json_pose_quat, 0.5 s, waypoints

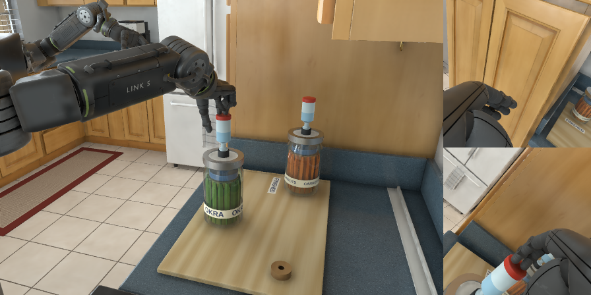R 534 -258 278, 21 21 -95, 66 69 30, 53, tips 13 8 104, 20 73 105, 5 74 104, -8 34 56, -18 33 49. L 433 250 361, 19 -78 -60, -94 -32 13, 81, tips 13 10 103, 18 -89 104, 3 -89 105, -11 -90 102, -24 -88 86. Base. Camera 322 -952 509, 29 88 -38, 95 -31 0
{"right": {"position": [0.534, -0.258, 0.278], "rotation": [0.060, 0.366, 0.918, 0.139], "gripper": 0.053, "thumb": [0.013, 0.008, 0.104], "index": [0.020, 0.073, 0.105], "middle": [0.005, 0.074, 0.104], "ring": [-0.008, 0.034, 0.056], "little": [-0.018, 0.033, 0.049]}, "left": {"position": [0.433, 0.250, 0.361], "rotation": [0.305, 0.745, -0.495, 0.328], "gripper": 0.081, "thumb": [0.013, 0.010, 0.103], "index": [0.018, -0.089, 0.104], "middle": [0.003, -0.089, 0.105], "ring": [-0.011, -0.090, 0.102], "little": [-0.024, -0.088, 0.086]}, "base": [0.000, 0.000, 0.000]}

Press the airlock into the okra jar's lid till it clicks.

{"right": {"position": [0.533, -0.259, 0.295], "rotation": [0.047, 0.365, 0.922, 0.120], "gripper": 0.044, "index": [0.019, 0.067, 0.105], "middle": [0.006, 0.062, 0.107], "ring": [-0.009, 0.034, 0.055]}, "left": {"position": [0.436, 0.249, 0.360], "rotation": [0.305, 0.745, -0.495, 0.327]}}
